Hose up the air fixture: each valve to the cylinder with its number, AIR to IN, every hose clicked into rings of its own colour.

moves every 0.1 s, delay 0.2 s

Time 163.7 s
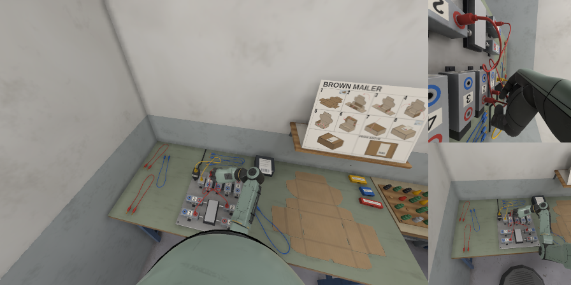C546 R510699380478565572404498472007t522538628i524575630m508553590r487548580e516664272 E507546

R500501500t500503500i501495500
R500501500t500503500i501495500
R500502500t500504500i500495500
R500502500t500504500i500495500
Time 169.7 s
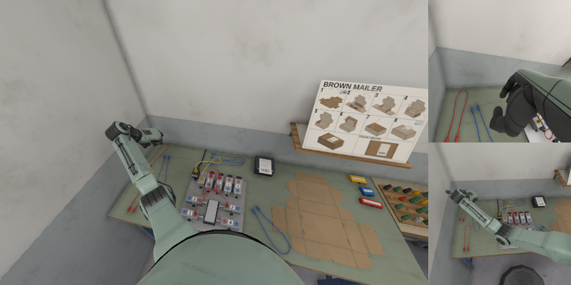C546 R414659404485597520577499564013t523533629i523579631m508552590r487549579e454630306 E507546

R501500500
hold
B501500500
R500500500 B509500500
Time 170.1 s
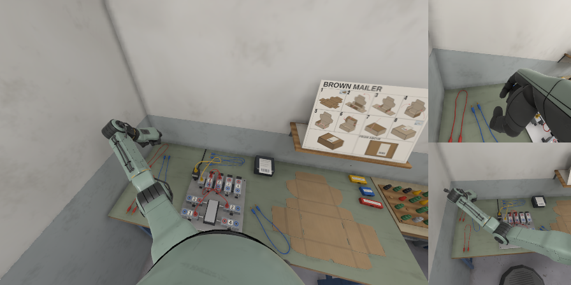C546 R412658404485597520580500560013t523533629i523579631m508552590r487549579e452628307 E507546

B522500500
B534500500
B539500500
B536500500
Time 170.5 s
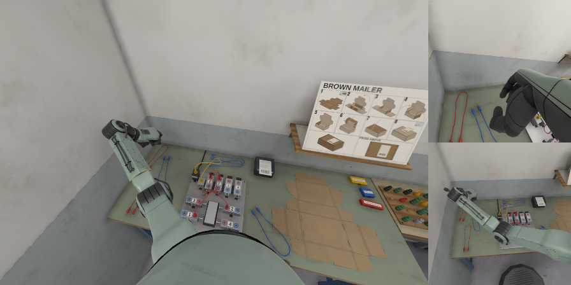C545 R412658405485597521580500560013t523533629i523579631m508552590r487549579e452628309 E507546

B526500500
B511500500
hold
hold
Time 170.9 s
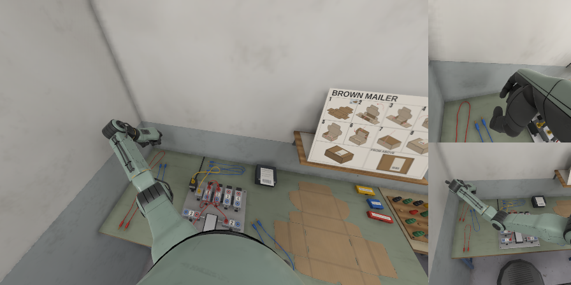C546 R412659403485597519580501560013t523533629i523579631m508552590r487549579e452628306 E507546

hold
hold
hold
hold
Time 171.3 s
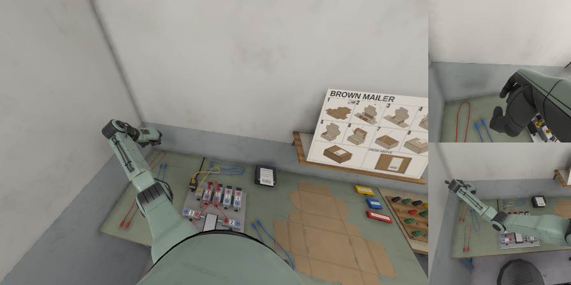C546 R412658405485597520580500561013t523533629i523579631m508552590r487549579e452628308 E507546

hold
R500499498
R500504500e500504500
R501511501e500510500
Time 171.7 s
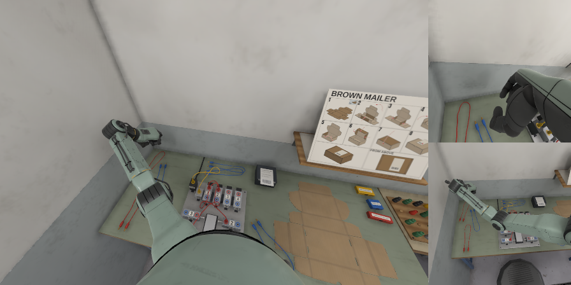C546 R412658404485597520580500560013t523533629i523579631m508552590r487549579e452628307 E507546

R500517501e500516500
R500521500e500520500
R500525499e501522499
R500523500e501521499
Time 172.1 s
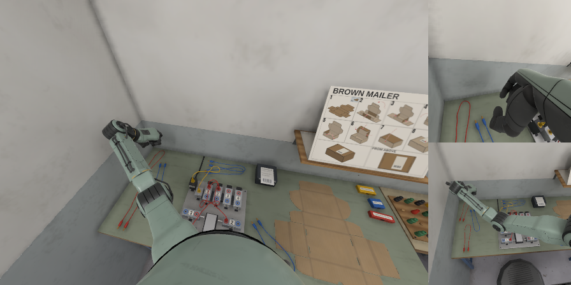C546 R412659404485597520580500560013t523533629i523579631m508552590r487549579e452628307 E507546

R500521500e500520500
R500519500e500520500
R500519500e500520500
R500519500e500520500
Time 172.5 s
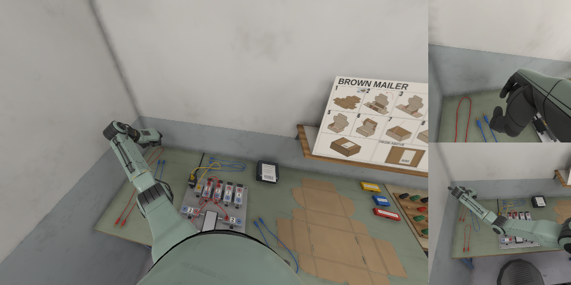C546 R412660404485597520580500561013t523533629i523579631m508552590r487549579e452628307 E507546

R501520500e500520500
R501519500e500520500
R500519500e500520500
R500520500e500520500
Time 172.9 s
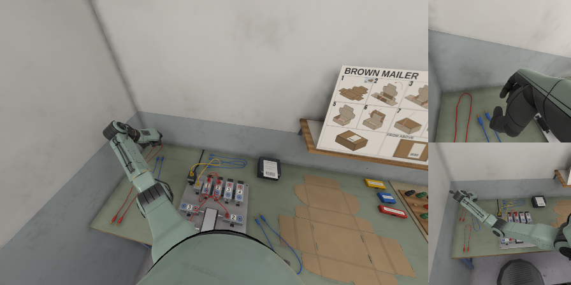C546 R412660404485597520580500561013t523533629i523579631m508552590r487549579e452628307 E507546

R500518500e500519500
R500513500e499518501
R500507500e499512501
hold
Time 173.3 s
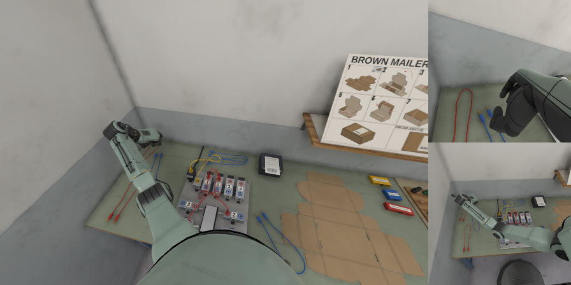C546 R412660404485597520580500561013t523533629i523579631m508552590r487549579e452628307 E507546

hold
hold
hold
R500502500t500499500
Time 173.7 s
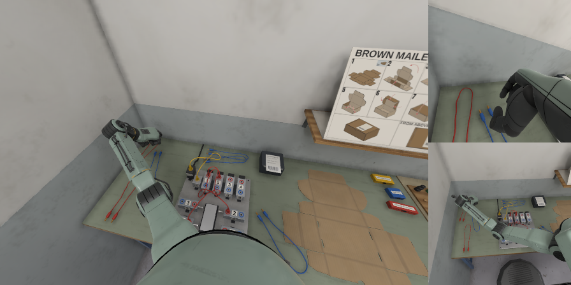C546 R412658404485597520580500560013t523533629i523579631m508552590r487549579e452628307 E507546

R500509501t500496500i500504500
R500517501501500500500t500495500i500505500
R500524500
R501528499
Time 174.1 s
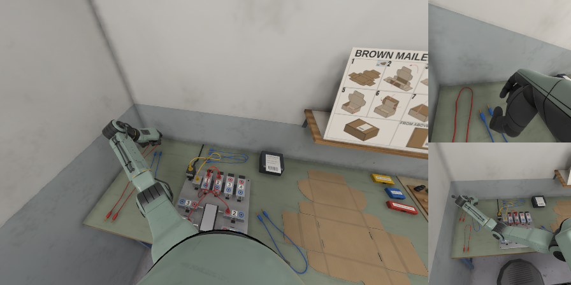C546 R412659404485597520580500560014t523533629i523580631m508552590r487549579e452628307 E507546

R501524499
R501517499
R501509499
hold
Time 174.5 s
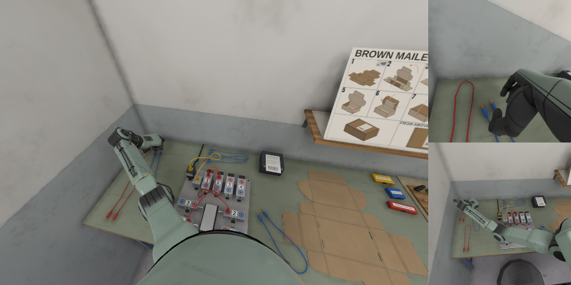C546 R412671404485597521580500560021t523529629i523584631m508552590r487549579e453631305 E507546

hold
R497505507501500501500
R494512515502500502500
R492517521503500503500
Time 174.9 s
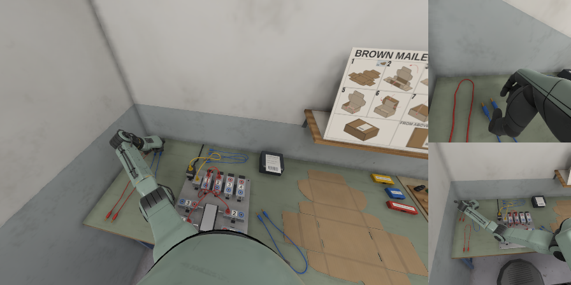C546 R413673404485597521580500560021t523529629i523584631m508552590r487549579e454632305 E507546

R492519524504499503500
R493516520504499503500
R495512513503500503500
R498511506
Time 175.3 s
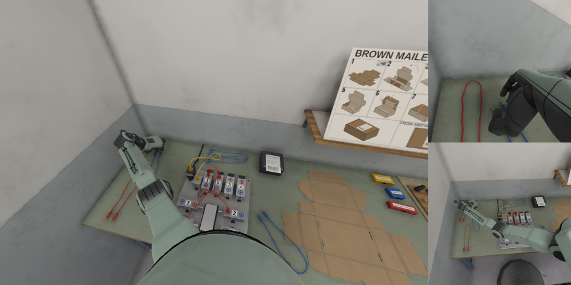C546 R410679411482595524580500561021t523529629i523584631m508552590r487549579e452625310 E507546

R500512500
R500511496
R500508494
R500504492
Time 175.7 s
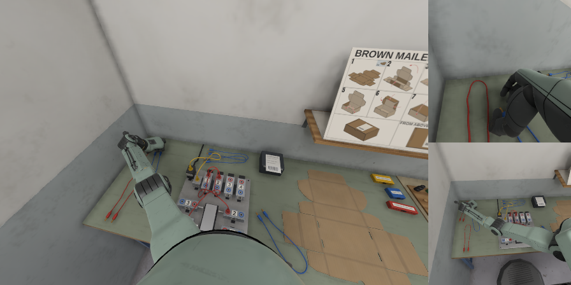C546 R408686416479594527579500561021t523529629i523584631m508552590r487549579e451621312 E507546

R500503489
R501502486
R501501486
R500501490
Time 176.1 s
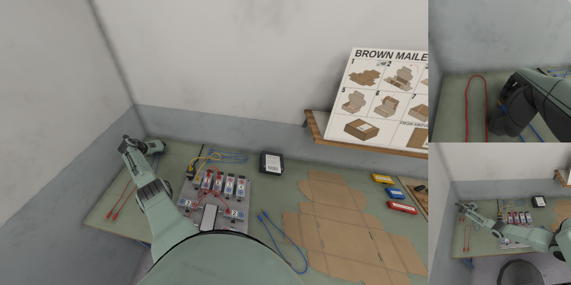C546 R408688413479594527579500561021t523529629i523584631m508552590r487549579e452626309 E507546

R500501494
R500501498
hold
Ri499500500
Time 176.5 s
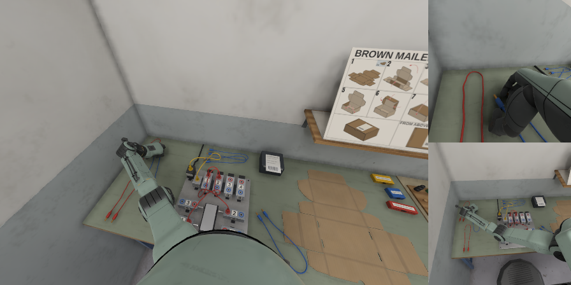C546 R408689408479594527579500561021t523529629i523584631m508552590r487549579e453631305 E507546

hold
hold
hold
Rt500503500i501497500
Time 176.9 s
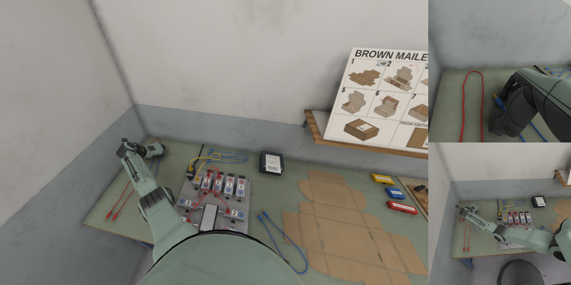C546 R408689408479594527579500561021t523529629i522584631m508552590r487549579e453631305 E507546

Rt500505500i501495500
Ri501495500
Ri500495500
Ri500495500
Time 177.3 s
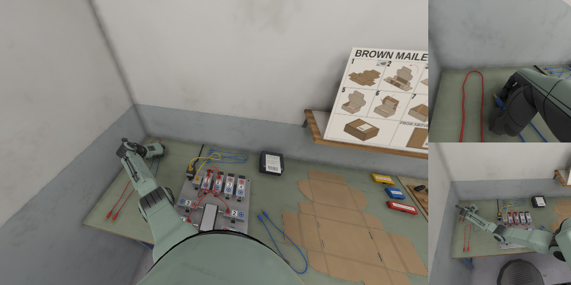C546 R408689408479594527579500561018t523530629i523583631m508552590r487549579e453631305 E507546

Rt499501500i500495500
Rt500503500i501495500
Rt500504500i501495500
Rt500504500i501495500
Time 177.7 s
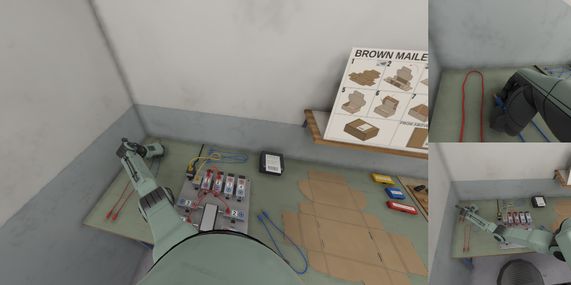C546 R408689408479594527579500561011t523534629i523576631m508552590r487549579e453631305 E507546

Rt500503500i501495500
Rt500502498i500497498m500500499
Rt501511494i502489493m500500497r500500498
Rt502519490i503483488m500499496r500500496
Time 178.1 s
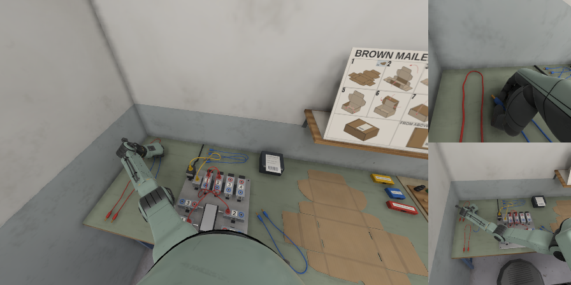C546 R408689408479594527579500561005t522537629i525570631m508552590r487549579e453631305 E507546

Rt503520489i504482488m500500496
Rt503522489i503479487m500500496r500500497
Rt503522488i503479487m500500496r500500497
Rt503522489i504478486m500500496r500500497
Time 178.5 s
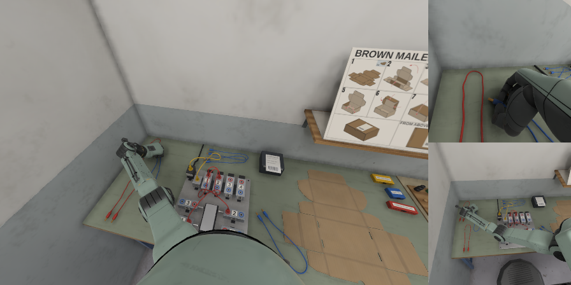C546 R408689408479594527579500561000t522541627i526567629m508552587r487549577e453631305 E507546

Rt503522488m500500496r500501497
Rm500500496r500501497
hold
Ri505478484m500501497r500501497
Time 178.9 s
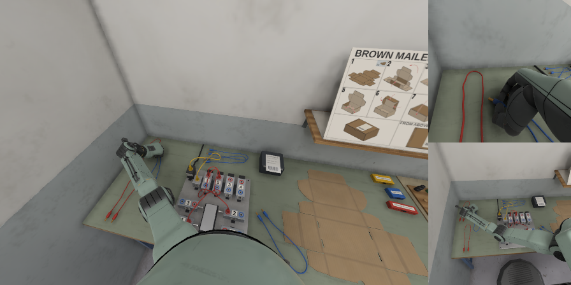C546 R408689408479594527579500561000t522542628i525566631m508552581r487549572e453631305 E507546

hold
R500493500
R500483500t504522487m500501499r500501499
R501473496499498498500
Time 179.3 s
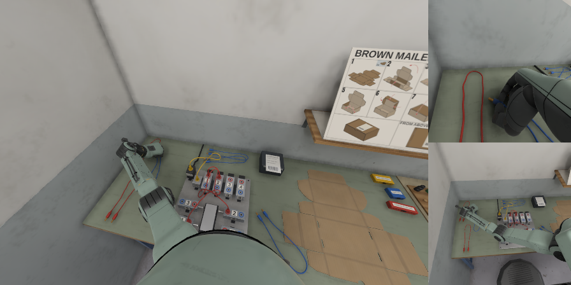C546 R408689408479594527579500561000t522542628i525566631m508553577r487551569e453631305 E507546

R503466490498496494500
R506462483496494490500
R508460477494492487500
R508461474494490486500
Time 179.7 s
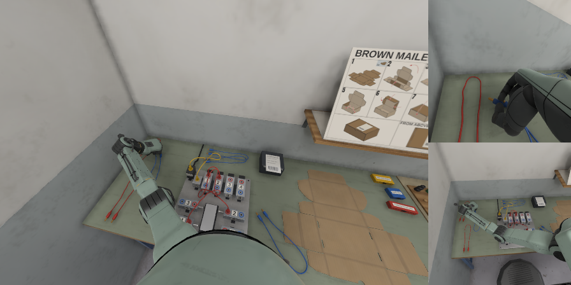C546 R409678406482595525577498563000t523542628i525566631m508554576r487551568e453633303 E507546

R508462472494490485500
R507462470494490484500
R505462469494490484500
R502466467495490483500
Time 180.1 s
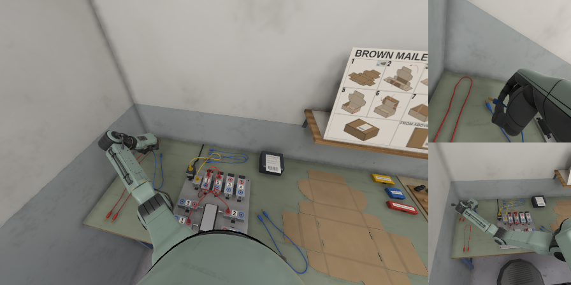C546 R413661394499599516566489574000t523542628i525566631m508554576r487552568e452635300 E507546

R500469464496490482500
R498474459498489481500
R496480455499487480500
R500491454500485481500
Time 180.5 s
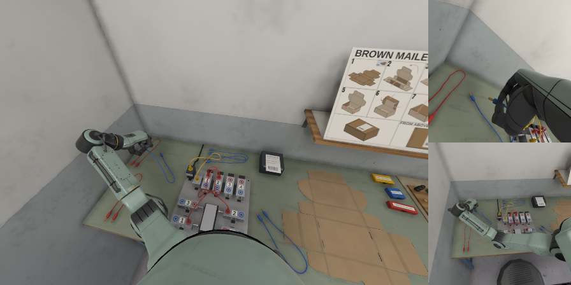C546 R415647381518598511552481583000t523542628i525566631m508554576r487552568e448636294 E507546

R508500454501484482500
R522508462499482486500
R535513474496482490500
R540514486494484493500
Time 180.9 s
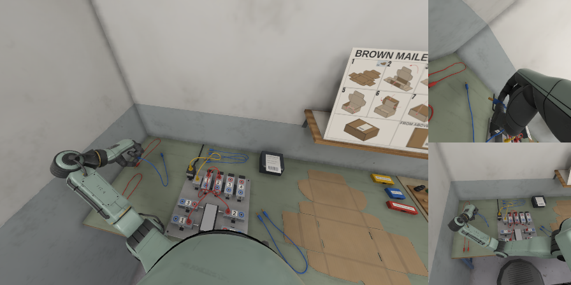C546 R417640360544588520522468592000t523542628i525566631m508554576r487552568e450645280 E507546

R537512496492488496500
R528508501493492498500
R520505502495494498500
R512503501497496499500
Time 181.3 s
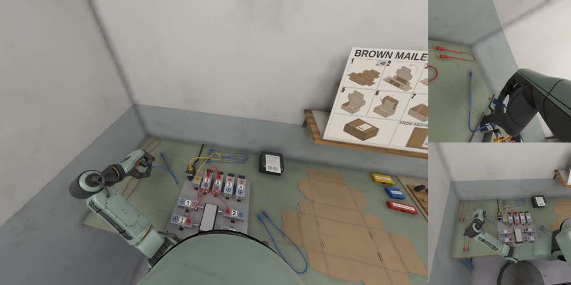C546 R433645352547585524496475597000t523542628i525566631m508554576r487552568e465657271 E507546

hold
hold
hold
hold
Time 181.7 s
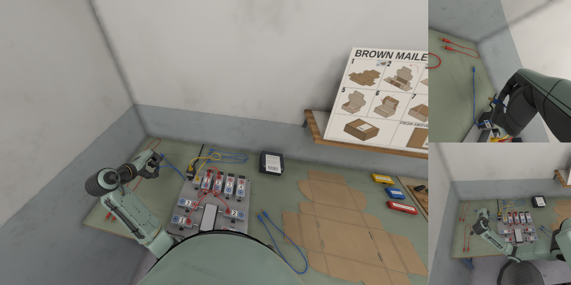C546 R439647353547585523489480597000t523542628i525566631m508554576r487552568e470659271 E507546

hold
B495500500
B484500500
B470500500
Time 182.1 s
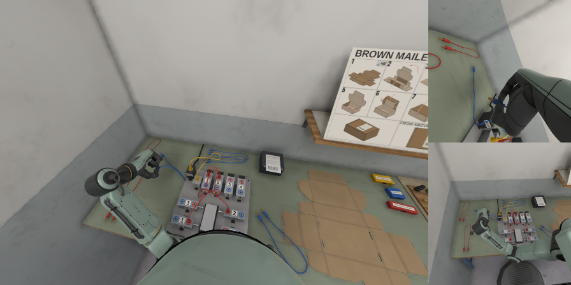C546 R439647353547585523489480597000t523542628i525566631m508554576r487552568e470659271 E507546

B462500500
B462500500
B470500500
B483500500
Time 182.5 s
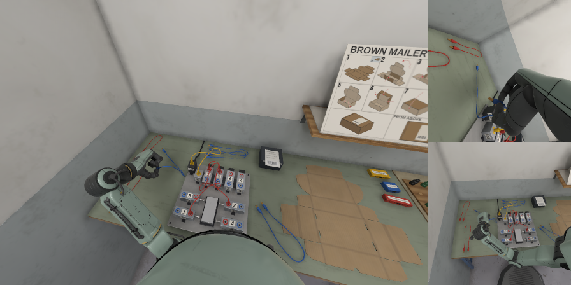C546 R439647352547585522489480597000t523542628i525566631m508554576r487552568e469659267 E507546

hold
hold
hold
hold
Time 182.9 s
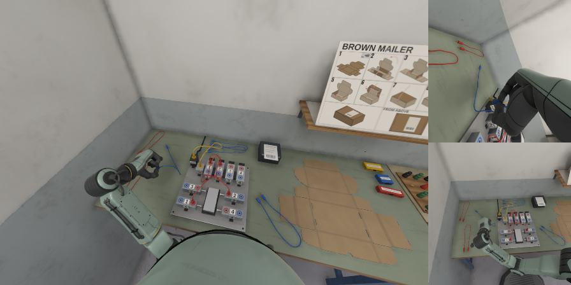C546 R439647353547585523489479597000t523542628i525566631m508554576r487552568e470659271 E507546

hold
hold
hold
Rt503522488i505478483
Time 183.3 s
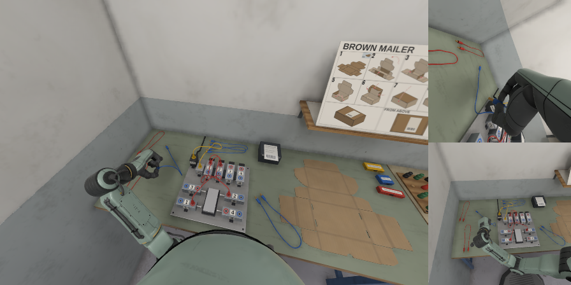C546 R439647353547585523489480597000t523542628i525566631m508554576r487552568e470659271 E507546

hold
hold
hold
hold
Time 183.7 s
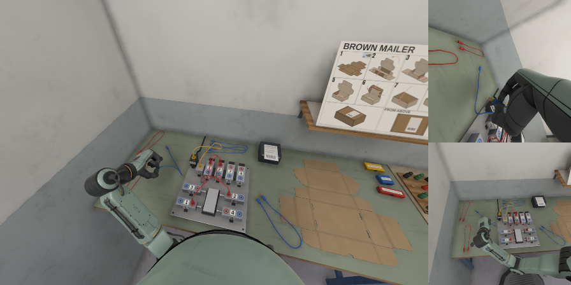C546 R439647353547585523489480597000t523542628i525566631m508554576r487552568e470659271 E507546

hold
hold
R505499495498498497500
R510499490496497493500
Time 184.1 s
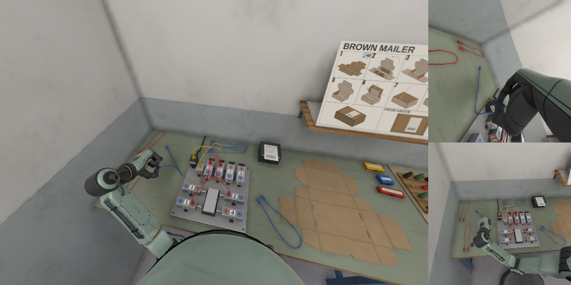C546 R439647353547585523489480597000t523542628i525566631m508554576r487552568e470659271 E507546

R516498486494496489500
R520498481493494486500
R524500476493492485500
R528503472493492486500
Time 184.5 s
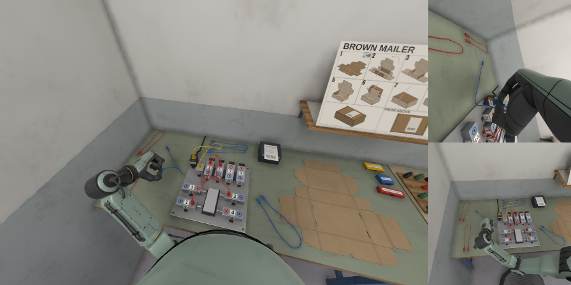C546 R445646348556580520482488598000t523542628i525566631m508554576r487552568e471660270 E507546

R529508471495492488500
R528514471499492491500
R526520473501493494500
R523524477502493496500
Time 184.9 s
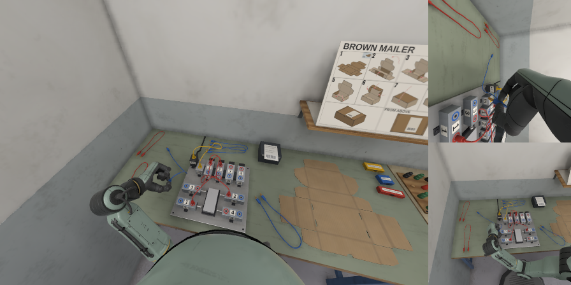C546 R457648336568570523468501595000t523542628i525566631m508554576r487552568e479664262 E507546

R514528487502496498500
R505529496
R500524499500500500500
R499517500
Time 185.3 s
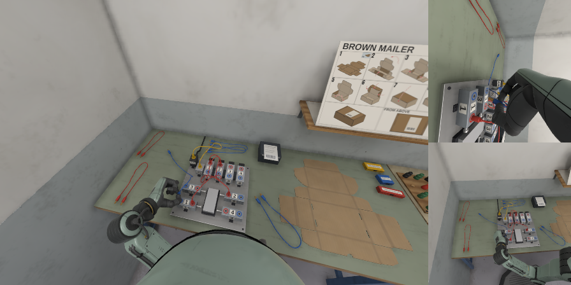C546 R465657328569565531460499592000t523542628i525566631m508554576r487552568e498668248 E507546

R500509500
hold
hold
hold
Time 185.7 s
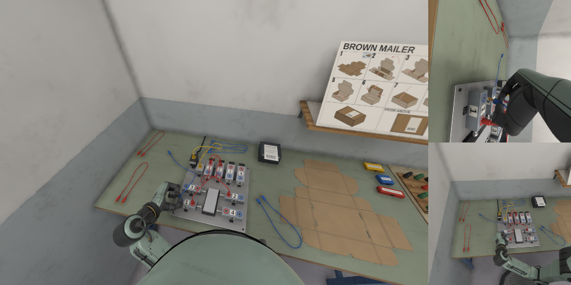C546 R465665328569565531460499592000t523542628i525566631m508554576r487552568e503668245 E507546

hold
hold
hold
R503503503499500500500
R506507506498500499500
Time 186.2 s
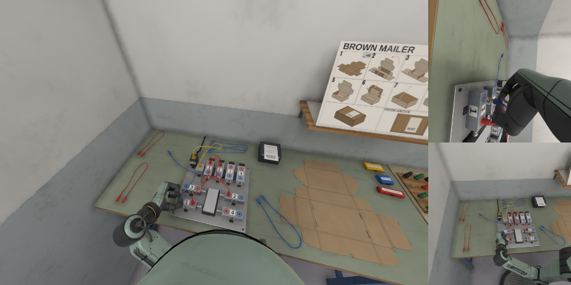C546 R465665328569565531460499592000t523542628i525566631m508554576r487552568e503668245 E507546

R505508505
R502507502
R500505500
R500504500
